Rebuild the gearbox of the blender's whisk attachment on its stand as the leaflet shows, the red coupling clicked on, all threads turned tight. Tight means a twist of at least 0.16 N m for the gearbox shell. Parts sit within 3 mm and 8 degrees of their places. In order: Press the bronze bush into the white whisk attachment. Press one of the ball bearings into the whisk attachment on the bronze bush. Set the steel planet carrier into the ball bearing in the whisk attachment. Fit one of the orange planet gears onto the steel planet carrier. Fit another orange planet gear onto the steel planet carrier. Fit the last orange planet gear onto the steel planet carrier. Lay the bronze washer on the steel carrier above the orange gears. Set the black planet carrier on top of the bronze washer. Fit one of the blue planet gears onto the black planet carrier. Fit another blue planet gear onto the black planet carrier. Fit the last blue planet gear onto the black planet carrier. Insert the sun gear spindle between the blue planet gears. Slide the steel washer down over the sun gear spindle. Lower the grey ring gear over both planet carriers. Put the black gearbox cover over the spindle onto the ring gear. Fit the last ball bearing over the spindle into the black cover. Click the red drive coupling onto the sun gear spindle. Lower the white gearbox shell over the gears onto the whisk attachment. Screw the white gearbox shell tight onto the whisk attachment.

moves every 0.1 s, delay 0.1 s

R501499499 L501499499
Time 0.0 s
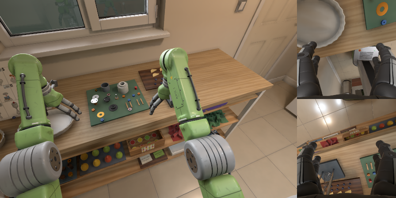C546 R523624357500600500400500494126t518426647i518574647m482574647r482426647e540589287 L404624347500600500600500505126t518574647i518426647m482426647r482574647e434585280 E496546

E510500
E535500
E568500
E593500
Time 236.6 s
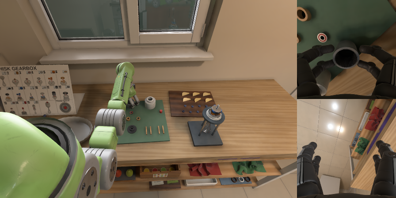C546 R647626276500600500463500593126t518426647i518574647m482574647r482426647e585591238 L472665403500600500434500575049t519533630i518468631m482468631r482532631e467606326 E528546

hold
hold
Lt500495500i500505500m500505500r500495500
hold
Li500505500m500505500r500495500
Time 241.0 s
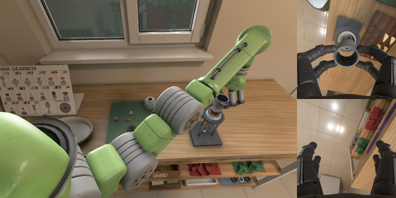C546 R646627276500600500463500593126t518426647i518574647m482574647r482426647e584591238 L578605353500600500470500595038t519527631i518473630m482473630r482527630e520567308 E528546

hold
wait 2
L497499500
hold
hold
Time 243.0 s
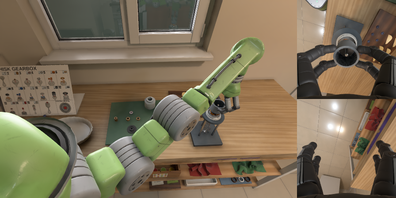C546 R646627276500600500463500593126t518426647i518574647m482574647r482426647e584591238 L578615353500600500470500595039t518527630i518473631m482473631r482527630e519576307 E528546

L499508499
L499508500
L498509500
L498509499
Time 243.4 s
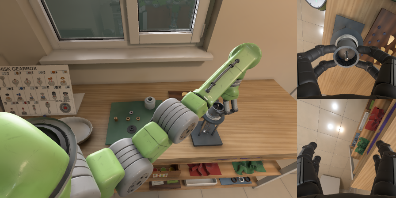C546 R646627276500600500463500593126t518426647i518574647m482574647r482426647e584591238 L578619353500600500470500595039t518527630i518473631m482473631r482527630e519578307 E528546

L498508499
L498505499
L498502499
hold
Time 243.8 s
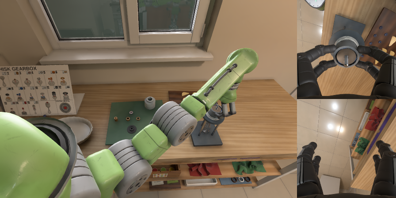C546 R646627276500600500463500593126t518426647i518574647m482574647r482426647e585591238 L578622353500600500470500595039t518527630i518473631m482473631r482527630e519581307 E528546

hold
Lt500496498i500506498m500506498r500495498
Lt500499500i500501500m500501500r500499500
Lt500501500i500499500m500499500r500501500
Lt500502500i500498500m500498500r500502500
Lt500503500i500497500m500497500r500502500
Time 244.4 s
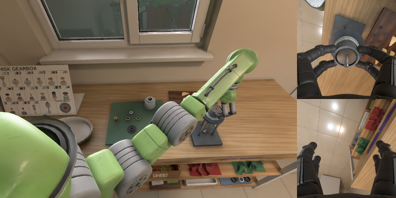C546 R646627276500600500463500593126t518426647i518574647m482574647r482426647e585591238 L578622353500600500470500595040t518528630i518472631m482472631r482528631e519581307 E528546

Lt500503500i500497500m500497500r500503500
hold
hold
hold
hold
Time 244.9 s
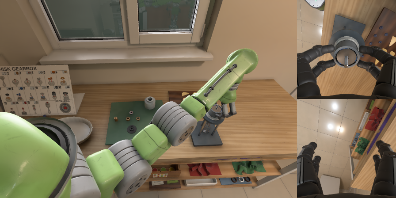C546 R646627276500600500463500593126t518426647i518574647m482574647r482426647e584591238 L578623353500600500470500595047t518532630i518469631m482469631r482531631e519581307 E528546

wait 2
L497489500500499500500
L493480500500497500500
L479480500500494500500
L463487501500491500500
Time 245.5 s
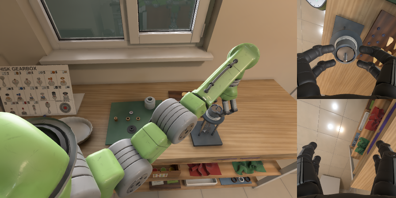C546 R646627276500600500463500593126t518426647i518574647m482574647r482426647e584591238 L574616353500600500465500594047t518532630i518469631m482469631r482531631e516577307 E528546

L453500501500489500500
L448512502500488500500
L447519502499488501500
L448520502499489501500
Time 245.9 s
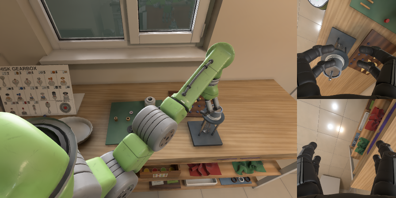C546 R647627276500600500463500593126t518426647i518574647m482574647r482426647e585591238 L553620354501600500450500586047t518532630i518469631m482469631r482531631e501582302 E528546

L449521502499488501500
Re501500501 L449522502500488501500e471524490
L448523502500488501500
L448523502499488501500
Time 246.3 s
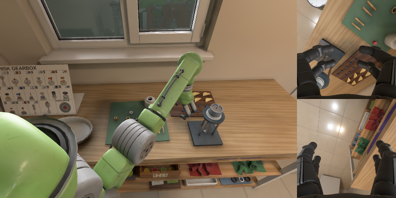C546 R647626276500600500463500593126t518426647i518574647m482574647r482426647e585590238 L534627356500600501437500577047t518532630i518469631m482469631r482531631e491588298 E528546

L448521503499488500500
L448522502500488500500
L449523502500488501500
L450522502500489501500
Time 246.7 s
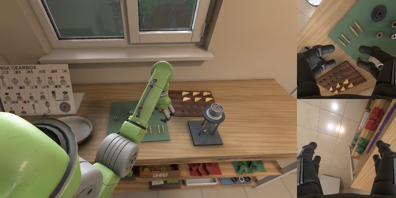C546 R647625276500600500463500593126t518426647i518574647m482574647r482426647e585590238 L512637357501600500424501565047t518532630i518469631m482469631r482531631e479599293 E528546

L450522502500489501500
L450523502500488501500
L452526502500488501500
L456529501500489501500
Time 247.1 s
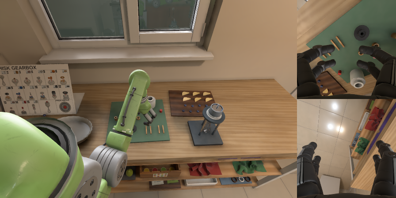C546 R647625276500600500463500593126t518426647i518574647m482574647r482426647e585590238 L490647358500600500413500550047t518532630i518469631m482469631r482531631e471607288 E528546

L468533501500492500500
L480534500500496500500
L491527500
L497518500
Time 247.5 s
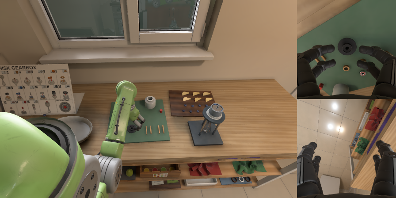C546 R647625276500600500463500593126t518426647i518574647m482574647r482426647e585590238 L478662359501600500409501541047t518532630i518469631m482469631r482531631e466618285 E528546

L500509499
hold
L499500499
hold
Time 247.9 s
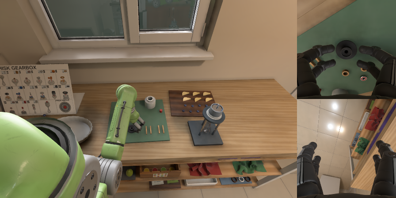C546 R647625276500600500463500593126t518426647i518574647m482574647r482426647e585590238 L478665359500600500409500541047t518532630i518469631m482469631r482531631e466619285 E528546

hold
L500502499
L500505499
L499506499
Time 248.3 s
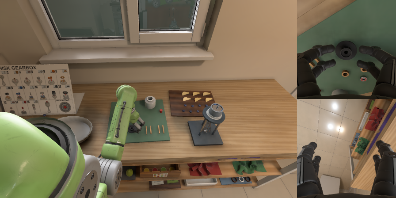C546 R647625276500600500463500593126t518426647i518574647m482574647r482426647e585590238 L478666359500600500409500541047t518532630i518469631m482469631r482531631e466620285 E528546

L499506499
L499506499
L500505499
L500503499
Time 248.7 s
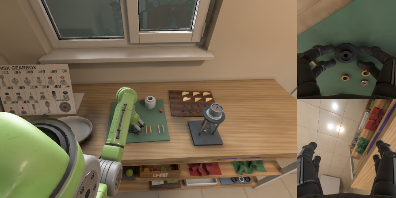C546 R647625276500600500463500593126t518426647i518574647m482574647r482426647e585590238 L478669359500600500409500541047t518532630i518469631m482469631r482531631e466621284 E528546

L499502499
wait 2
L500500500
hold
Lt500498501i500503500m500502500r500497500
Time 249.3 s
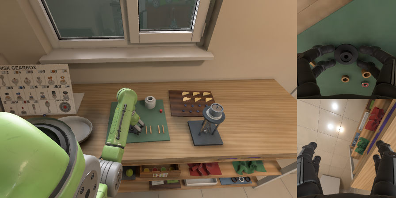C546 R647625276500600500463500593126t518426647i518574647m482574647r482426647e585590238 L478670359500600500409500541047t518532630i518469631m482469631r482531631e466621284 E528546

Lt500496501i500505500m500504500r500495500
Lt500496500i500505500r500495500
Lt500494500i500505500m500506500r500495500
Li500505500m500506500r500495500
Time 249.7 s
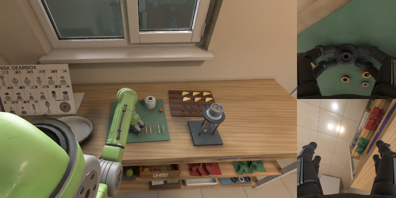C546 R647625276500600500463500593126t518426647i518574647m482574647r482426647e585590238 L478670359500600500409500541038t518527631i518473631m482473631r482527631e466621284 E528546

Lt500501499i500501499m500501499r500499499
L499500499t500499498i500505497m500505497r500496498
Lt500497497i500508496m500508496r500493496
Li500507497m500507497r500493497
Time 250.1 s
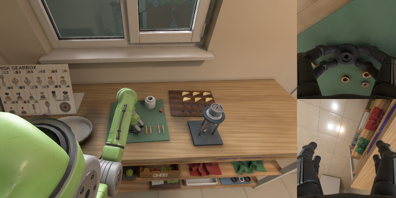C546 R647625276500600500463500593126t518426647i518574647m482574647r482426647e585590238 L478670359500600500409500541038t518528630i518474631m482473631r482527631e466621284 E528546

Lt500496499i500506498m500506498r500492497
hold
hold
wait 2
L500500499
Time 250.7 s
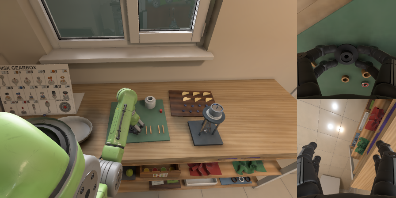C546 R647625276500600500463500593126t518426647i518574647m482574647r482426647e585590238 L478670359500600500409500541038t518528631i518473631m482473631r482527631e466621284 E528546

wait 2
L500489500
L502477500500501500500
L509467501500505500500
L519462502500509500500
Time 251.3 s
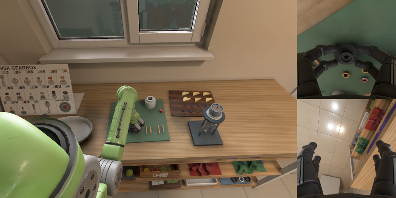C546 R647625276500600500463500593126t518426647i518574647m482574647r482426647e585590238 L479665359500600500409500542038t518528631i518473631m482473631r482527631e466619284 E528546

L531463504500511500500e511480515
L540467504500511500500e515481517
L545471504500511500500
L546474503499511500500
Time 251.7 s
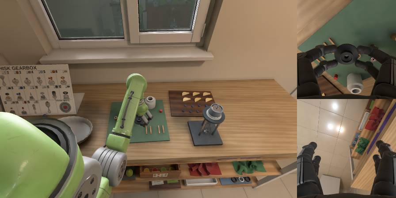C546 R647627276500600500463500593126t518426647i518574647m482574647r482426647e585591238 L494649361500600501418499557038t518528631i518473631m482473631r482527631e473609292 E528546

L546474502499511499500
L546473501500511499500
L546474499501511499500
L546474498501511499500
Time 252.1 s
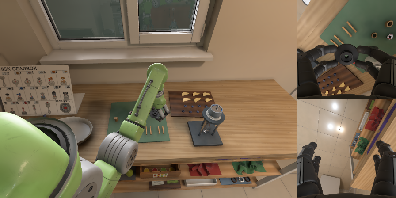C546 R647627276500600500463500593126t518426647i518574647m482574647r482426647e585591238 L512639362499600500427500569038t518528631i518473631m482473631r482527631e480601297 E528546

L546473497500512499500
L546473496500512499500i500507498m500507498r500491497
L546473495500511499500r500492497
L545472494500511500500i500508497m500508497r500491496
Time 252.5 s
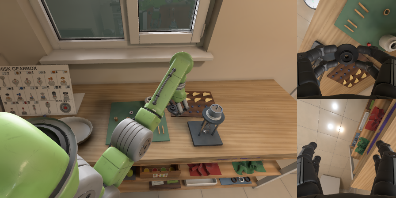C546 R647627276500600500463500593126t518426647i518574647m482574647r482426647e585591238 L536626360500600500442500582038t518527631i518473631m482473631r482527631e494588303 E528546

L544472493500512500500t500495498i500509496m500509496r500490496
L545473492501512499500
L546475491501512498500
L546478491500512499500
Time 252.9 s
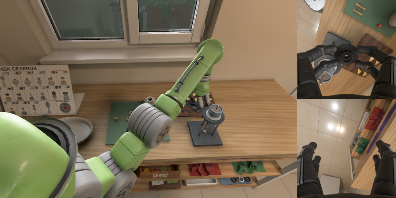C546 R647627276500600500463500593126t518426647i518574647m482574647r482426647e585591238 L554616358499600500456500590038t518527631i518473631m482473631r482527631e503579305 E528546

L543486491500509499500
L537494491501506499500
L526501493
L515504496
